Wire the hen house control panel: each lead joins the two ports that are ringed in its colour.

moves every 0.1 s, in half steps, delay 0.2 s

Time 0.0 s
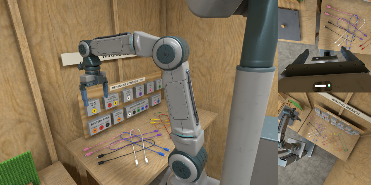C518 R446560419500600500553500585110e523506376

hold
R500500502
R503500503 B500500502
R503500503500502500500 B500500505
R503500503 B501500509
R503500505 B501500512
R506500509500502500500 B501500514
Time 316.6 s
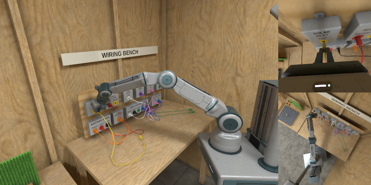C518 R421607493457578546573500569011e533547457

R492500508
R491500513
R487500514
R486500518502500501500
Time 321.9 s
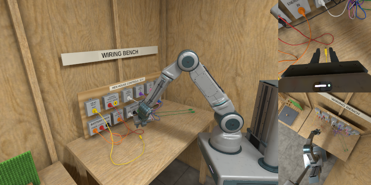C518 R493640491482582554595500532030e555521444

R502518500
hold
hold
hold
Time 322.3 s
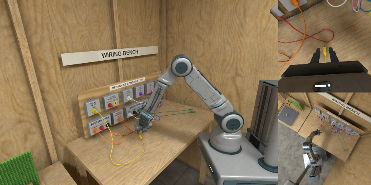C518 R494649491482582554595500532030e548526442

R498502500
R499506502
R499510502
R499510502
R498510500
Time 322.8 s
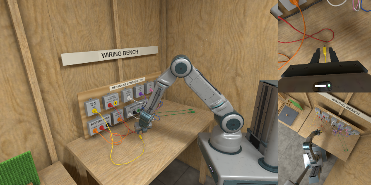C518 R494650491482582554595500532030e548527442

R499510502
R500512502
R500512502500498500500
R498512500
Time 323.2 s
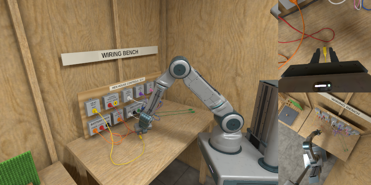C518 R493653492482582554595500532030e546529442

R498510500
R498510500
R499510502
R499512502
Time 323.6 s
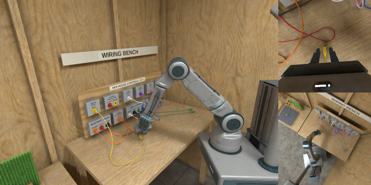C518 R493655492482582554595500532030e545530442

R500512502
R500512500
R500510500
R500512500
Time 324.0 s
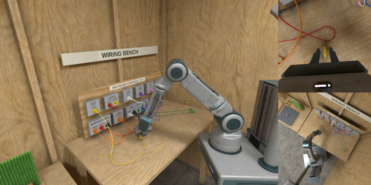C518 R493657492482582554595500532030e542532441

R500512500
R500510500
R500508500
R500506500
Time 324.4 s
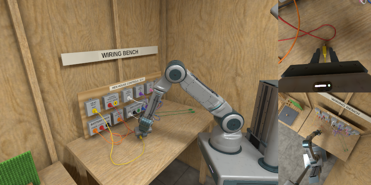C518 R493659492482582554595500532030e541533441

R500506500
R500506500
R500500500
hold
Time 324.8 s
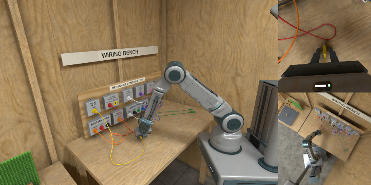C518 R493660492481582554595500532030e540534441

hold
hold
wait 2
R500500500500500500469
hold
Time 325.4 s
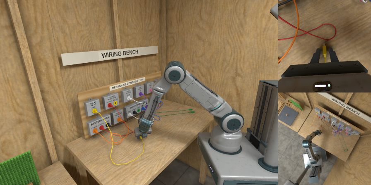C518 R493660492481582554595500532030e540534441

hold
hold
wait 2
R500480500
R500456500
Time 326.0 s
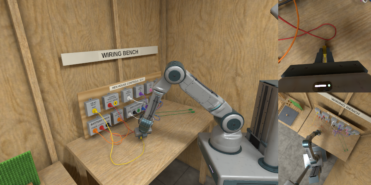C518 R493660492482582554595500532012e540534441

R500426502
R500408502
R495394505502496500500
R486388510502494500500
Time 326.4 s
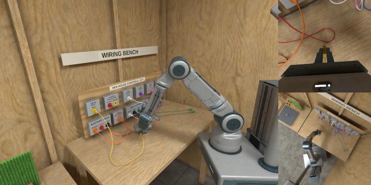C518 R493648492481582554595500532012e549526443

R472390519500488500500
R460394531500482500500
R449404542500476500500
R438412549500472500500
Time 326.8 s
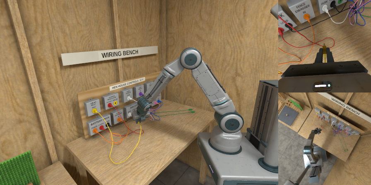C518 R488626496477582553592500540012e563517447

R427424555500468500500
R422434559502466500500
R421446561502466500500e492522566
R421458563500470500500
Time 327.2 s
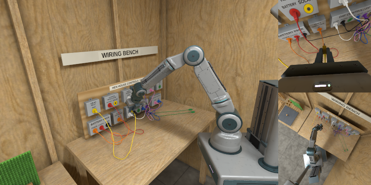C518 R476611504469582548583500555012e566516452

R427482564500476500500
R434504558500484502500
R449518544
R467518531
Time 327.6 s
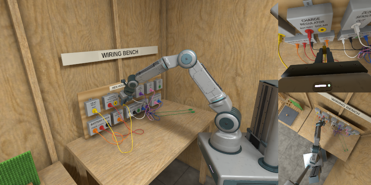C518 R459605518460582540571500570012e561524468

R485512514502498500500
R495504503
R500500500
hold
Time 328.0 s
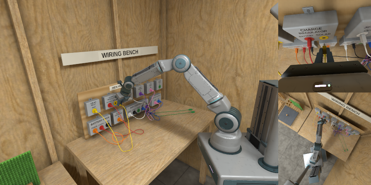C518 R455608522459582540570499571012e557529471

hold
R499500502
R497500505
R494500508
R492498510
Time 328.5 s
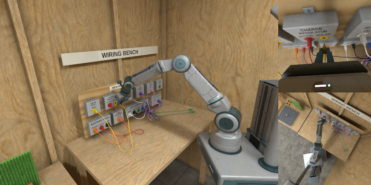C518 R454608523459582541570499572012e557529472

R492498510
R492500508
R492500508
R492500508
